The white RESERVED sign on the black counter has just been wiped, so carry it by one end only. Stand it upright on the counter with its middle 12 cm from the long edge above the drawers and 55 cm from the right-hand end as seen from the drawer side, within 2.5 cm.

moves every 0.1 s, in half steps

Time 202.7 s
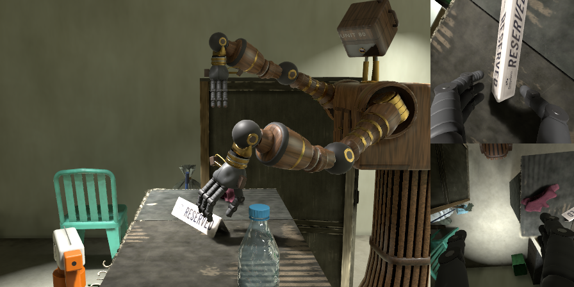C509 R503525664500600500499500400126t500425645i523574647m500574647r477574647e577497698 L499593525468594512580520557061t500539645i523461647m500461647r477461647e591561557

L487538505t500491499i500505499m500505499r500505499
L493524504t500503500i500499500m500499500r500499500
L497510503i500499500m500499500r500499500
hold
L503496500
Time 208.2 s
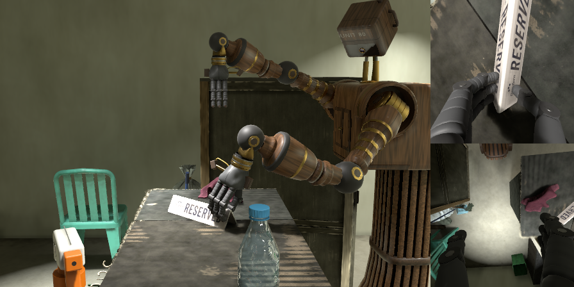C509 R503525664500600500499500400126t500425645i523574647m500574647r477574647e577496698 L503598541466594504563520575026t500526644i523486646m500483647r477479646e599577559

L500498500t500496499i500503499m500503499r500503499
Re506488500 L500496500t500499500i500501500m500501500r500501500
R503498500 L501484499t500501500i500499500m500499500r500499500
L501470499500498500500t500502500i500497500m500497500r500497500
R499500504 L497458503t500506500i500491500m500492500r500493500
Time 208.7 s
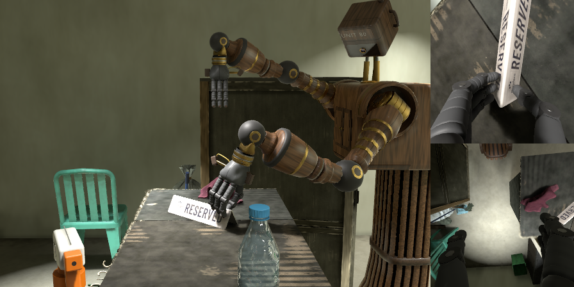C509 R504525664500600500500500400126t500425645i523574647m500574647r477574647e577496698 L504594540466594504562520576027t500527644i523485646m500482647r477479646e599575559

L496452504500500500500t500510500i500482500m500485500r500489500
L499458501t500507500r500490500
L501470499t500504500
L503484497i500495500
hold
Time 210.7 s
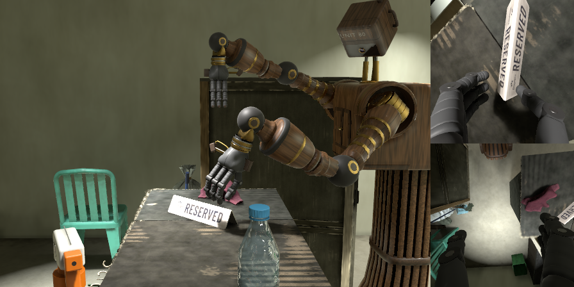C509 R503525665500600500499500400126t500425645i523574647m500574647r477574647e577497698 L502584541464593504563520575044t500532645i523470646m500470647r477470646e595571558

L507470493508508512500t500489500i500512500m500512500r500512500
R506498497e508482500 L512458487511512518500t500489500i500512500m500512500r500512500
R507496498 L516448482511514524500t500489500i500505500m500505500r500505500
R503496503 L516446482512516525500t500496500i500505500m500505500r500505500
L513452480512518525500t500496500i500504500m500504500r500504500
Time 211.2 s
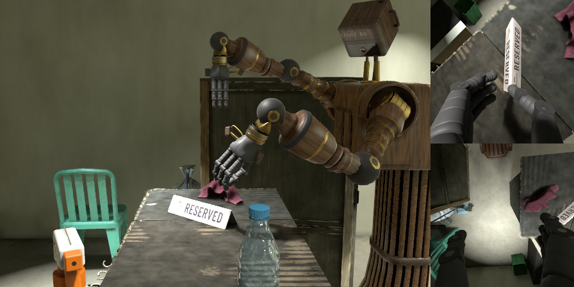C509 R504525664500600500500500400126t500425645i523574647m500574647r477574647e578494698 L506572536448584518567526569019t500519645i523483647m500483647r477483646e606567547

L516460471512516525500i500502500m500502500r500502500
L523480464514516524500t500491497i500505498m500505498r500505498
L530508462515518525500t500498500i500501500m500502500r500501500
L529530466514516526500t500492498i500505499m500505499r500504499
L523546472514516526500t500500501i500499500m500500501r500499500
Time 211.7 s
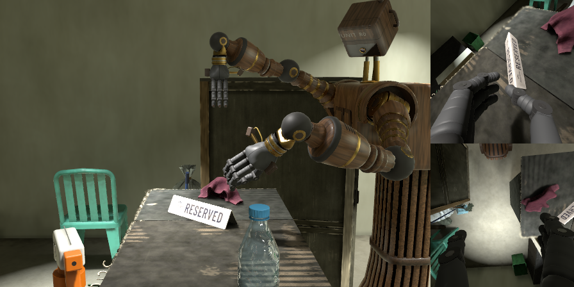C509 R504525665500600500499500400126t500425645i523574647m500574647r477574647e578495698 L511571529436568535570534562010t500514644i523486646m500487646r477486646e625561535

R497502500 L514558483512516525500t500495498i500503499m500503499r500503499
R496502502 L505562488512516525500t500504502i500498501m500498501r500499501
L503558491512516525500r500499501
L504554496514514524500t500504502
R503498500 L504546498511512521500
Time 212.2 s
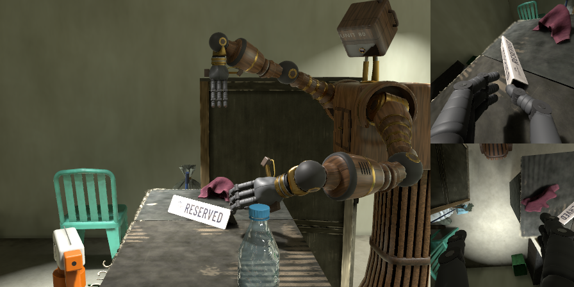C509 R504525664500600500500500400126t500425645i523574647m500574647r477574647e577496698 L513588525428545553569544557011t500515645i523486647m500486647r477486646e631565534

L503532500506510514500m500499500
L499520501503506508500
L499510504
L500504503501502501500
hold
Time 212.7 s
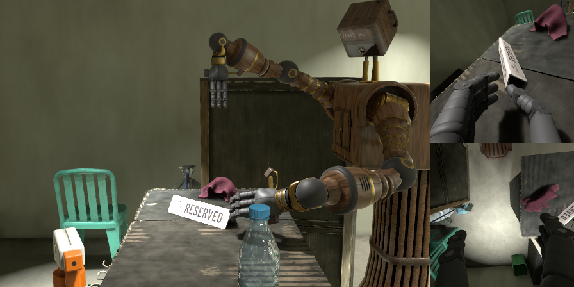C509 R503525664500600500499500400126t500425645i523574647m500574647r477574647e577496698 L513592525428538558569547555012t500516645i523486647m500486647r477486646e628569537

L503498500500500500500
hold
L500500500
hold
hold
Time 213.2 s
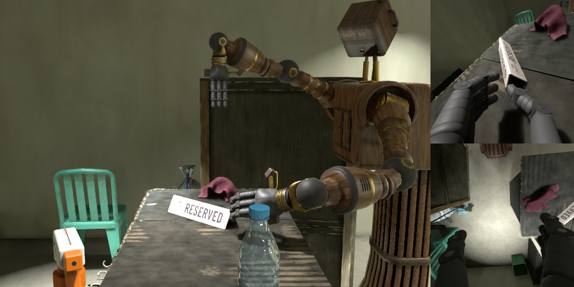C509 R504525665500600500499500400126t500425645i523574647m500574647r477574647e578495698 L513592525428539557569547555012t500516645i523486647m500486647r477486646e628569537

hold
hold
L500498503
hold
hold
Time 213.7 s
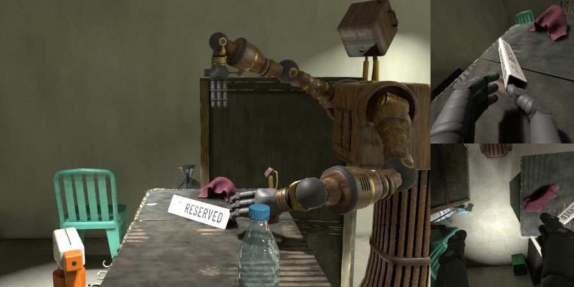C509 R504525665500600500499500400126t500425645i523574647m500574647r477574647e578495698 L513592526428539557569547555012t500516645i523486647m500486647r477486646e629569537

hold
L499510504
L495520509
L486528515
L482530519
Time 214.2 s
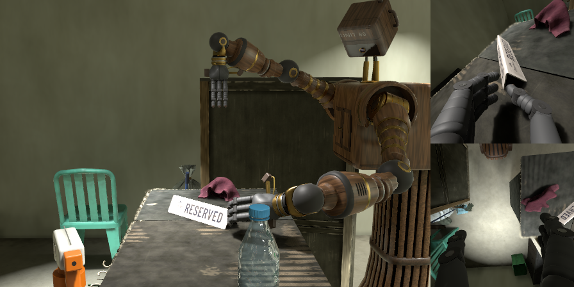C509 R504525664500600500499500400126t500425645i523574647m500574647r477574647e577495698 L512596527428539558569547555012t500516645i523486647m500486647r477486646e627572539

L480522522
L479512519
L484504518
L488500513
L492500509
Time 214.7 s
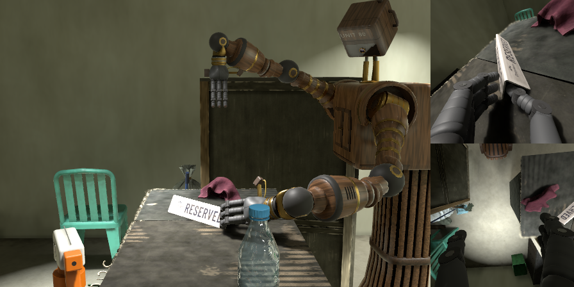C509 R504525664500600500499500400126t500425645i523574647m500574647r477574647e577495698 L507600532428539558569547555012t500516645i523486647m500486647r477486646e623575543

L495498506
L497498503
L499498501
hold
hold
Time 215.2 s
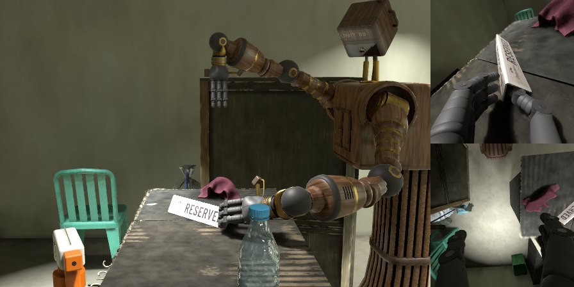C509 R504525664500600500499500400126t500425645i523574647m500574647r477574647e577495698 L506600533428539557569547555012t500516645i523486647m500486647r477486646e622575543

hold
Lt500495500i500505500m500506500r500504500
hold
Lt500495500i500505500r500505500
Lt500495500i500505500m500506500r500505500
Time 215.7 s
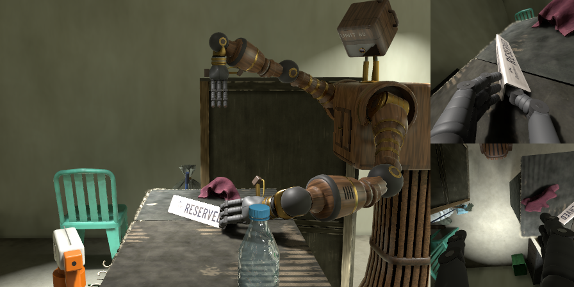C509 R504525664500600500499500400126t500425645i523574647m500574647r477574647e577495698 L506600533428539557569547555003t500512645i523490647m500491647r477490646e622575543

Lt500495500i500505500m500505500r500505500
Lt500499500i500503500r500505500
Lt500495497i500503498m500504498r500501499
Lt500485492i500508496m500508496r500505497
Lt500476486i500512494m500512493r500509495
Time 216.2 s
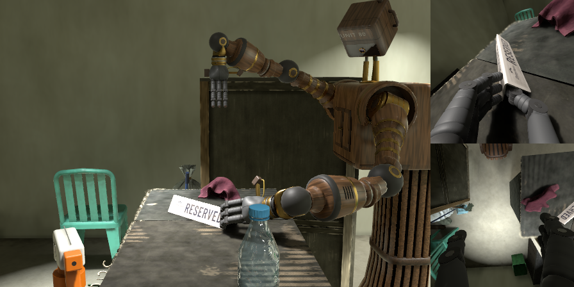C509 R504525665500600500499500400126t500425645i523574647m500574647r477574647e577495698 L506600533428539557569547555000t500510645i523493646m500493647r477494646e622575543

Lt500474485i500513494m500514493r500511495
L501492501500500503500i500513494
L501480501502500507500t500476486r500511495
L501466501502500510500
L501456499502500513500
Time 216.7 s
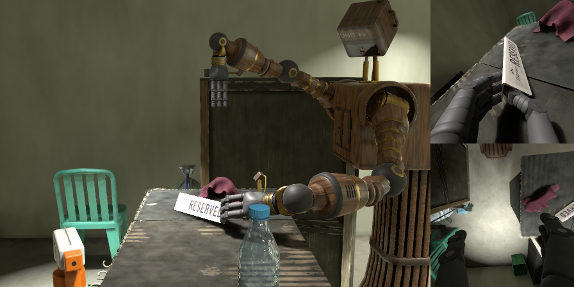C509 R504525664500600500499500400126t500425645i523574647m500574647r477574647e577495698 L506594533426534557566550556000t500508644i523493646m500494647r477494646e624575542

L501458499503500514500
L501468501503500511500
L501480501502500507500
hold
hold
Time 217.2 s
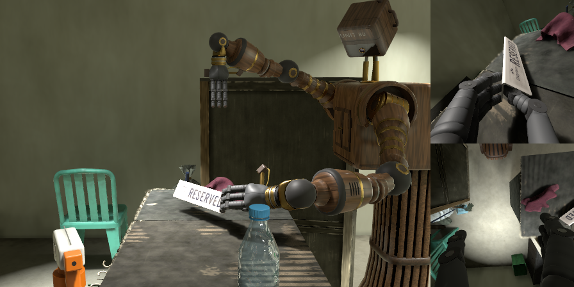C509 R503525664500600500499500400126t500425645i523574647m500574647r477574647e577495698 L506589533423528558562554556000t500508644i523493646m500494647r477494646e626573540

hold
L494498500501492501500
Re496510499 L486498501503482500500
L483498501501474499500
L482498499500468500500
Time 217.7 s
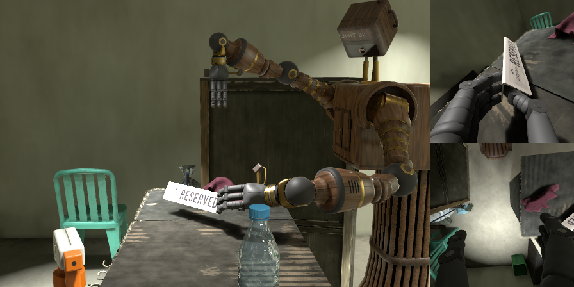C509 R503525664500600500499500400126t500425645i523574647m500574647r477574647e577496698 L502589533416528546553553565000t500508644i523493646m500494647r477494646e630574539

L482498499501466501500
L484498499501464501500
L487498499500464500500
L489498500500466500500t500477487i500514493
L492496500501470501500
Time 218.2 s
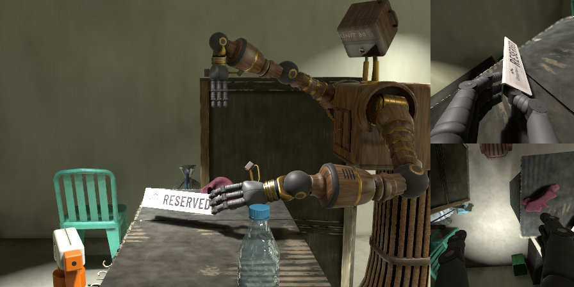C509 R504525664500600500499500400126t500425645i523574647m500574647r477574647e577496698 L498589532405528516529553579000t500508644i523493646m500494647r477494646e637574538

L496496502501476501500
L497498500503478500500
L497500500503478500500
L500498500500478500500
L500498500500476500500
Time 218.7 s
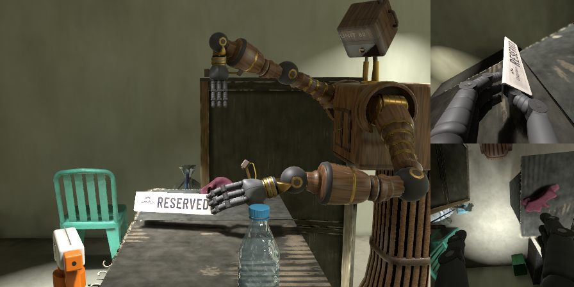C509 R504525664500600500499500400126t500425645i523574647m500574647r477574647e577497698 L497588531404528496512553584000t500508644i523493646m500494647r477494646e639577539

L501498499500474500500
L503498497500470500500
L503498497501466501500
L506498497501464501500
L510498495500464500500
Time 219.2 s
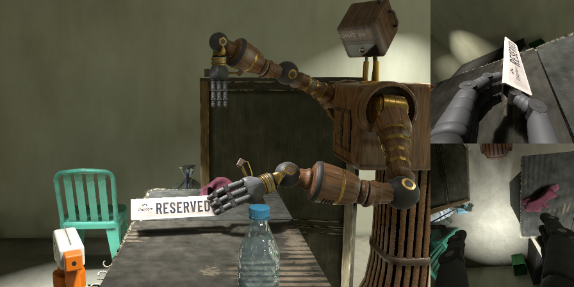C509 R504525664500600500499500400126t500425645i523574647m500574647r477574647e577497698 L498588530409529470489552585000t500508644i523493646m500494647r477494646e636585545

L513498495500464500500
L514498497500464500500
L518500498500464500500
L521498498499464501500
L523500496499462501500t500478487i500515493m500515493r500510496
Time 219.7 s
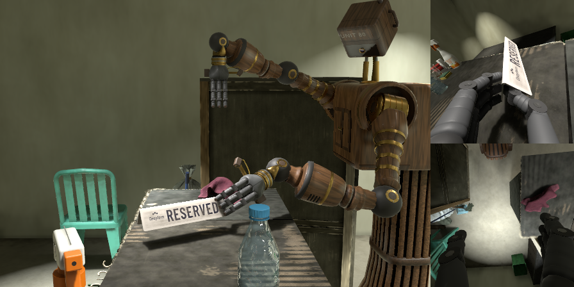C509 R504525664500600500499500400126t500425645i523574647m500574647r477574647e577497698 L504588528426529439458552575000t500508644i523493646m500494647r477494646e629596557

L525500496500462500500
L531502496500464500500
L535502494500464500500
L539504496500464500500
L545504496500464500500
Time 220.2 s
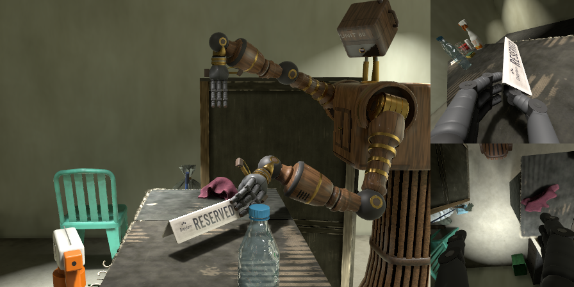C509 R504525664500600500499500400126t500425645i523574647m500574647r477574647e577497698 L512589527449530419437551558000t500508644i523493647m500494647r477494646e622602570

L551506495500464500500
L558508494500464500500
L572512493500464500500
L580518493500468500500
L575524493500480500500
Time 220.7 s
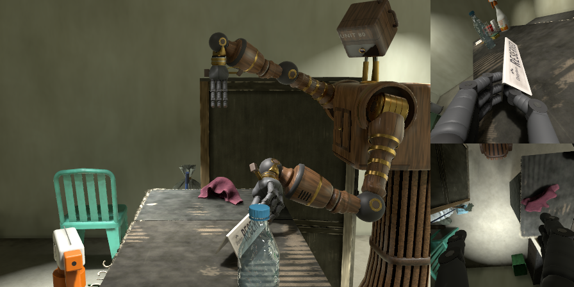C509 R503525665500600500499500400126t500425645i523574647m500574647r477574647e577497698 L533593525480530407421551534000t500508644i523493647m500494647r477494646e624605574

L561526494500490500500
L541524497
L521520498
L508516500
L504512501
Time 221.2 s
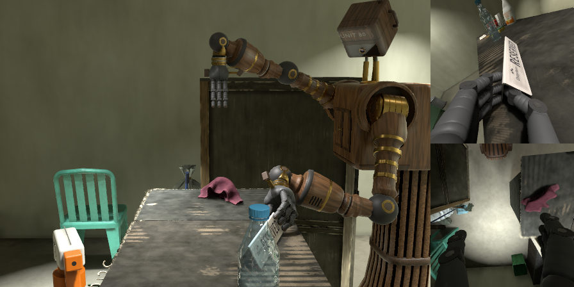C509 R504525664500600500499500400126t500425645i523574647m500574647r477574647e577497698 L541599524482531406420551532000t500508644i523493647m500494647r477494646e633606571

hold
hold
hold
Lt500486494i500509496m500509496r500506498
L501498499t500498499i500502499m500502499r500501499
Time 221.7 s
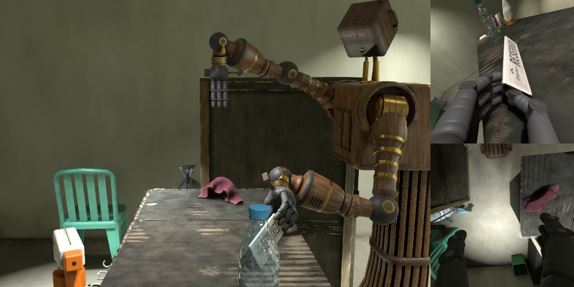C509 R504525664500600500499500400126t500425645i523574647m500574647r477574647e577497698 L541600524482530406420551532000t500509644i523493647m500493647r477494646e633607571

Lt500501500i500499500m500499500r500499500
Lt500502500i500497500m500497500r500497500
L504498501t500503499i500496500m500496500r500496500
L506496505t500506500i500493500m500492500r500493500
L512494517t500516500i500486500m500485500r500485501
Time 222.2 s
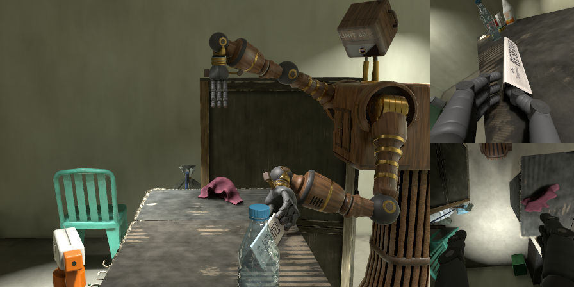C509 R504525664500600500499500400126t500425645i523574647m500574647r477574647e577497698 L542599525482530406420551532008t500514645i523487647m500488647r477489646e634607571

L518488528t500525499i500479500m500480500r500479501
L525472540493500502500t500527499i500482500m500482500r500481501
L527454547485500505500t500518500i500483500m500483500r500482500
L523438540478500509500
L514426526474500511500
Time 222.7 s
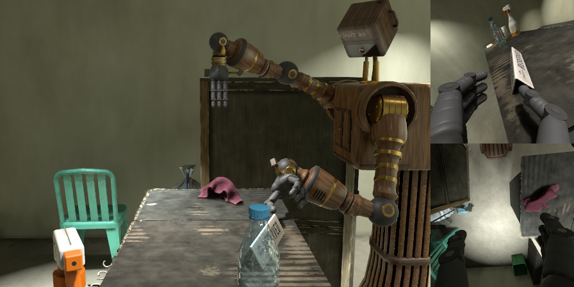C509 R504525665500600500499500400126t500425645i523574647m500574647r477574647e577497698 L548587535480517403418551526057t500539645i523464647m500464647r477464647e637611579

L508422515478500509500
L503424508485498508500m500498500
L502438504490498505500
L500456503496500502500
L501474501
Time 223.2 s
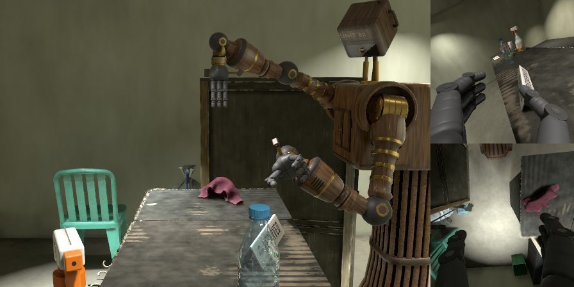C509 R504525665500600500499500400126t500425645i523574647m500574647r477574647e577497698 L548571537480507402416549520060t500540645i523463647m500462647r477462647e632611580

L501490501
L500496500
hold
hold
hold
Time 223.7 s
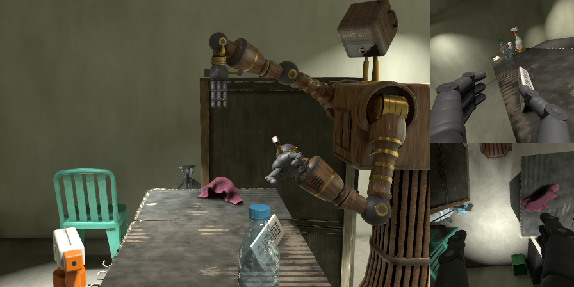C509 R504525664500600500499500400126t500425645i523574647m500574647r477574647e577497698 L548570537480507402416550520060t500540645i523463647m500462647r477462647e632611580

hold
hold
hold
hold
hold
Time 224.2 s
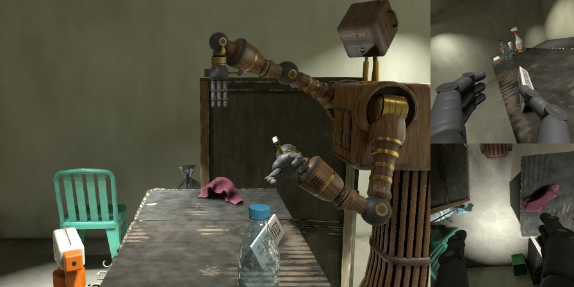C509 R504525664500600500499500400126t500425645i523574647m500574647r477574647e577497698 L548570537480507402416550520060t500540645i523463647m500462647r477462647e632611580

hold
hold
hold
hold
hold
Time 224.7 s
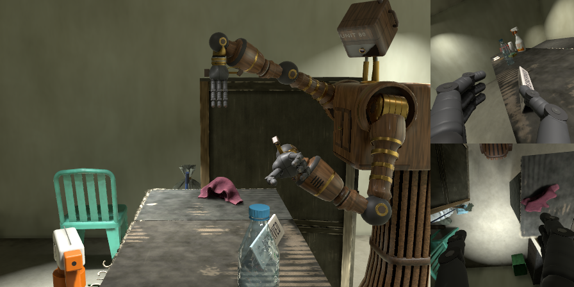C509 R504525664500600500499500400126t500425645i523574647m500574647r477574647e577497698 L548570537480507402416550520060t500540645i523463647m500462647r477462647e632611580

hold
